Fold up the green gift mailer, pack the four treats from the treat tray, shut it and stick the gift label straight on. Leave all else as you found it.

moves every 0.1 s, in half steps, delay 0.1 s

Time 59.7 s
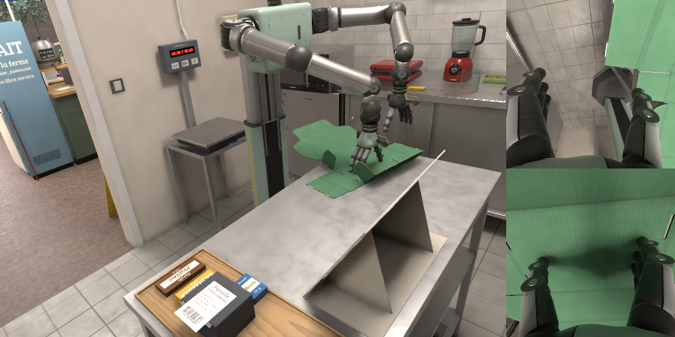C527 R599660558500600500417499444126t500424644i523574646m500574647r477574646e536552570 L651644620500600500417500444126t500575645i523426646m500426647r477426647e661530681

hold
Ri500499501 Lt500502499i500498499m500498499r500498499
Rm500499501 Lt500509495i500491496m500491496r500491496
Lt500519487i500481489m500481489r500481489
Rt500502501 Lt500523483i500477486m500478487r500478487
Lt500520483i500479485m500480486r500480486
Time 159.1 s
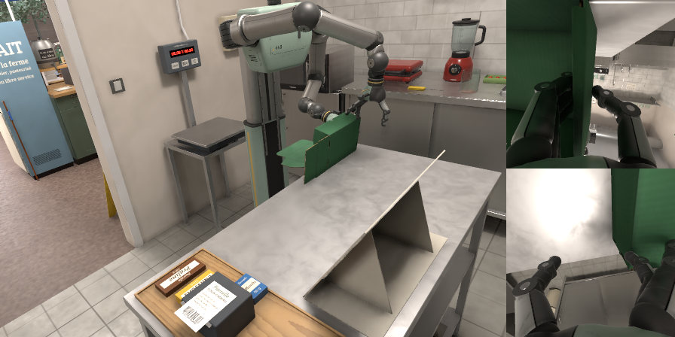C527 R608622584494600506434492575100t500444644i523603629m500562646r477603629e544517576 L599643608559524423580500560007t500510645i523485647m500486647r477483646e577607732

Rm500495501 L480500516500504500500
Rm500495500 L482500516500504500500
Rm500496500 L486500512
Rm500497500 L488502510502502500500
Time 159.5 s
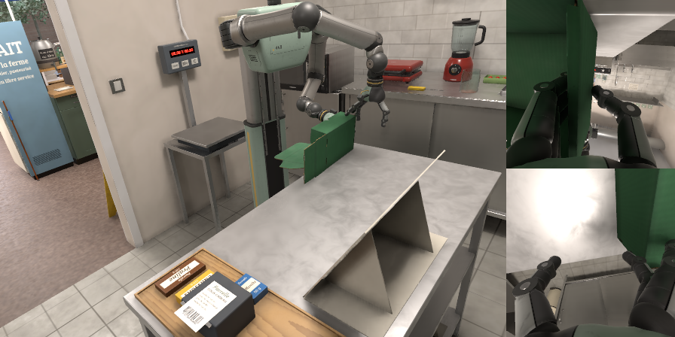C527 R608623584495600505434493575095t500444644i523603629m500556647r477603629e544518576 L596643611556524421581501558007t500510645i523485647m500485647r477483646e578605735

L492502506
hold
hold
R494476504t500503500m500497500 L500500498t500495498i500504499m500502499r500501500
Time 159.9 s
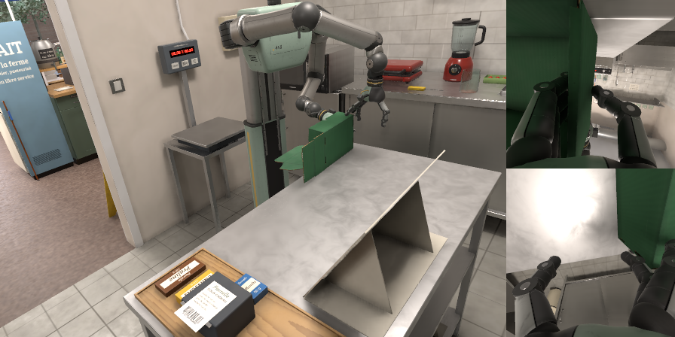C527 R608623584495600505434493575094t500443644i523603629m500555647r477603629e544518576 L595643612556524421582500558007t500510645i523485647m500485647r477483646e577605736

R488456508502500498500t500504501m500495500 L506500492t500492497i500506499m500504499r500503500
R476462518510500492500 L512500486t500490496i500507498m500505499r500504499
R466482532518500486500t500504500 L518500480
R460496540522500482500t500501500i500499501m500496500 L522500474m500505498
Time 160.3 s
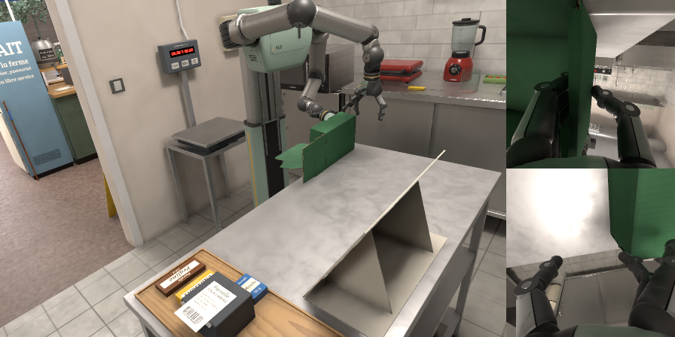C527 R604616589501599512434492574086t500447645i523603629m500550647r477603629e536514568 L598643609556524421582500558005t500508644i523485647m500486647r477486646e579606734

R458502542526500480500t500505500i500497503m500490500r500498502 L524498470i500507498
R456502546528500480500t500499500i500501500m500499500r500500499 L528498472m500505498
R460502544526500482500t500501500m500503500 L526498474
R474500528516500488500i500501499m500505500 L516498484
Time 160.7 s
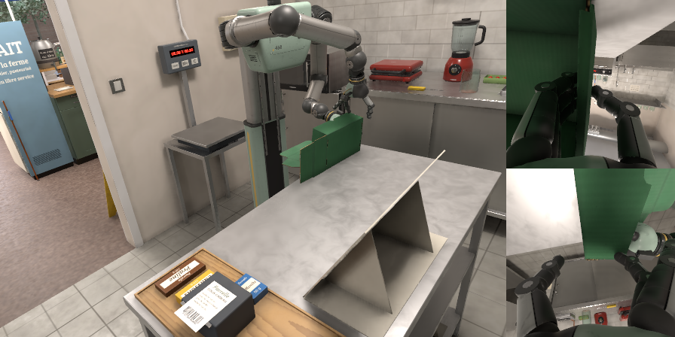C527 R596617598515594530432488573081t500448645i523603629m500547647r477600631e520520554 L604643602556524421582500558005t500509645i523486647m500486646r477486645e582608730

R490498510r500504496
Ri500501499r500504496
hold
Ri500503497
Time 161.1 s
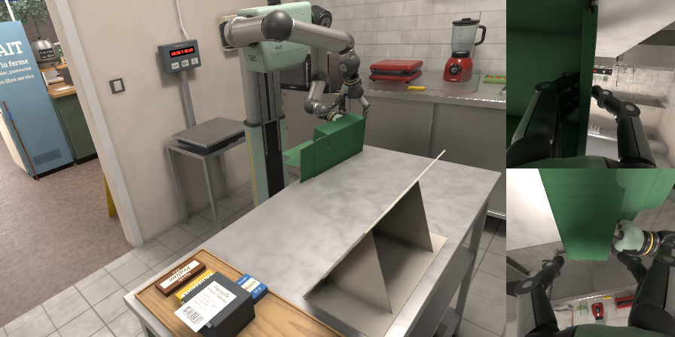C527 R595617600517593532432488572083t500449645i523601631m500549647r477599632e518521553 L604643602556524421582500558005t500509645i523486647m500486646r477486645e582608729

hold
R498502500
hold
hold
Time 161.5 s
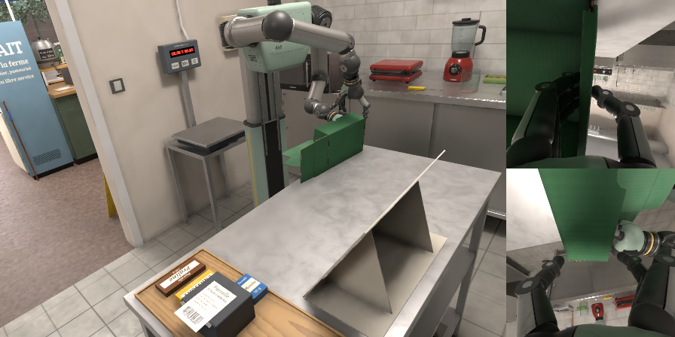C527 R595617599517593532432488572083t500449645i523601631m500549647r477599632e518521553 L604643602556524421582500558005t500509645i523486647m500486646r477486645e582608729

Rr500504496
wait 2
R502498502508504504500t500502500i500502498m500497500r500504497 Lt500492497i500504499m500503499
R506498502514508510500t500505500i500499500m500493500r500501499 Lt500493497i500503499r500501500
R510498500516510514500t500501500i500502498m500498500r500503497 Lt500494497
